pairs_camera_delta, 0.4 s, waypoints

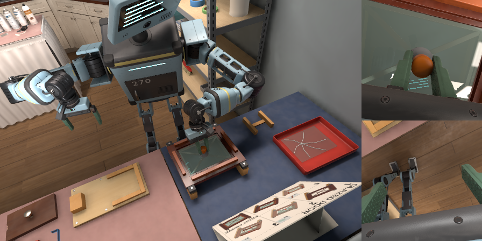R -400 15 906, 11 68 73, -98 20 -4, 110. L 103 133 968, 24 85 46, -92 36 -19, 26. Base. Camera 904, -11 -67 -73

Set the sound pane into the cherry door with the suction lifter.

R: position x=+0 y=+1 z=+0 rotation rx=+0.3 ry=-0.1 rz=+0.1 | L: position x=+2 y=-2 z=+1 rotation rx=+2.1 ry=+0.0 rz=-1.0 grip=-26 | base forward=+0 left=+0 turn_left=+0.0
